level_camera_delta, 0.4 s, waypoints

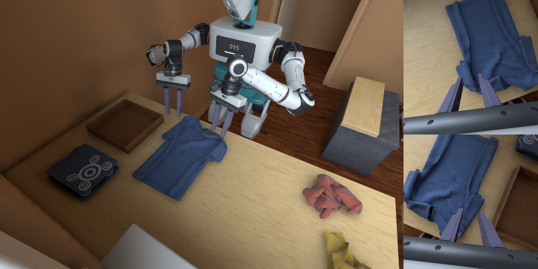R -123 569 700, -7 97 -24, -96 0 28, 39. L 66 569 588, -18 97 -17, -72 -1 69, 39. Base. Camera 690, 0 71 70, 100 0 0

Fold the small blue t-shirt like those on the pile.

R514503514504524490503 L493503515510476501500 B500500500
